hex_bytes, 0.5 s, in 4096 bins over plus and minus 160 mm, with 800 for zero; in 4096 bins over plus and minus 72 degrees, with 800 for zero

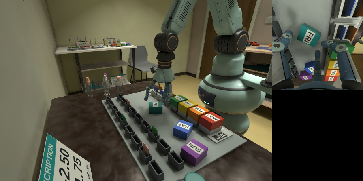R 117 298 585, 0 100 0, 100 0 -5, 62, tips 0 -77 147, 17 10 147, -17 10 147. Base. Camera 376, -1 40 92, 100 3 0

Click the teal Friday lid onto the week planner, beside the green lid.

7F97FC98E8017F5801918800800800800800800800800800800800800
